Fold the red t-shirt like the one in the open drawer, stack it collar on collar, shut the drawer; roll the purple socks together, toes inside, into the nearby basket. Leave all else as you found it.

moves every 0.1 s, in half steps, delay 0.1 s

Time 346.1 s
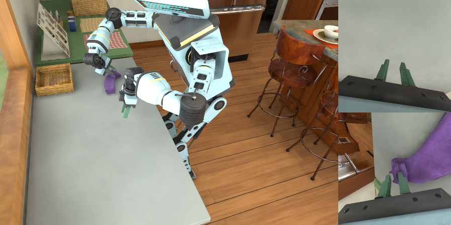C541 R424725608541571557459571442020e426651641 L459702478475596492531500405030e531651433

R500498500497500503500
R497500497495500504500
R496500495493500504500
R494502494492500507500
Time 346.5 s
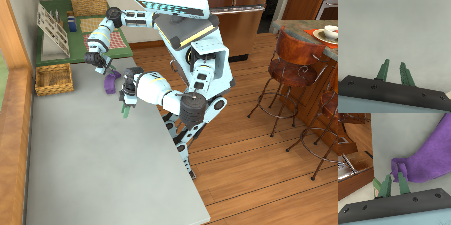C541 R423725607540574555457567440020e427650643 L459702478475596492531500405030e531651433

R493502492490500508500
R495500491490500508500
R496500493492500507500
R496502495493500504500
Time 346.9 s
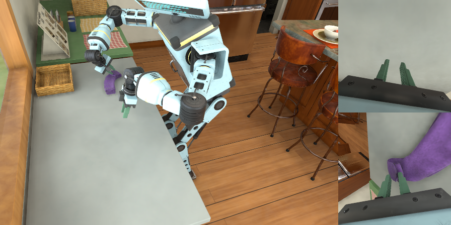C541 R422725606535580549453561436020e427649645 L459702478475596492531500405030e531651433

hold
R500500500498500501500
R500500500
hold
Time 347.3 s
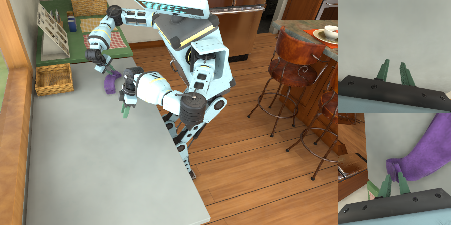C541 R422725605534581548453559434020e427649646 L459702478475596492531500405030e531651433

hold
R499496498500500500503
R499492496499500503507
R498490494497500503500
R500488494495500504507
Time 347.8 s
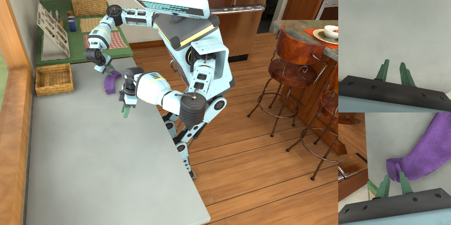C541 R422724605533582547452558434027e427648646 L459702478475596492531500405030e531651433

R500486494495500504500
R499484496495500504508
R500484500493500504500
R504484505491500505509e505482528
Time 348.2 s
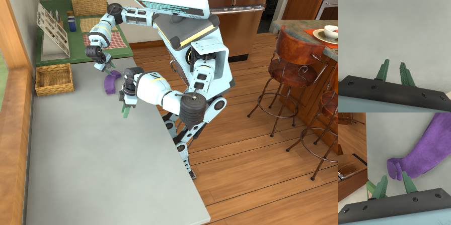C541 R421721604531585544451553431042e428645649 L459702478475596492531500405030e531651433

R510484511490500508500e508482535
R515486518490500508508e511482539
R515488520490500508500e514484542
R516498522491500505507
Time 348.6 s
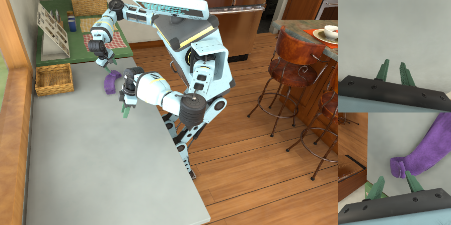C541 R424718607526589537448545428059e430642658 L459702478475596492531500405030e531652433

R517502524491500505500
R518506523491502505503
R515512520490502508500
R511518515490500508500
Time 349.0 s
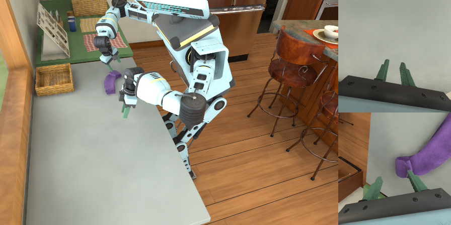C541 R427718612522593531446538425069e434642667 L459702478475597492531500405030e531652433

R507522508491500505500
R503522503491500505500
R497516499492500507500
R496510495490500508500
